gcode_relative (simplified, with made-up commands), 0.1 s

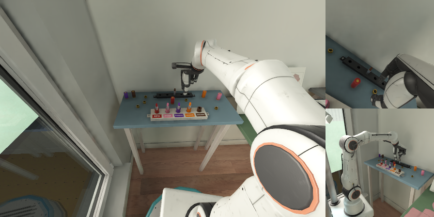R 634 118 125, 4 1 -100, 98 17 4, 20, tips 21 37 177, 22 97 178, 9 62 105, -14 57 94, -30 56 84. Base. Camera 24 168 515, 73 10 -67, 13 -99 0

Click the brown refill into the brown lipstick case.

G91 G1 X18.4 Y11.0 Z-4.3 A0.0 B0.0 C0.0 S20.2
